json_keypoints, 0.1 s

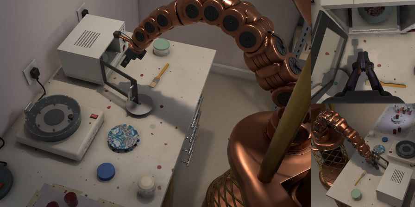R 658 390 118, 36 35 -87, 70 -71 0, 0. Camera -384 721 1090, 60 -27 -75, -43 -90 -1
{"arm": {"points": [615.7, 348.7, 222.3, 651.4, 397.4, 118.1, 665.5, 383.2, 118.2]}}

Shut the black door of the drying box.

{"arm": {"points": [582.2, 358.3, 263.7, 612.7, 402.5, 155.9, 627.0, 388.0, 156.0]}}
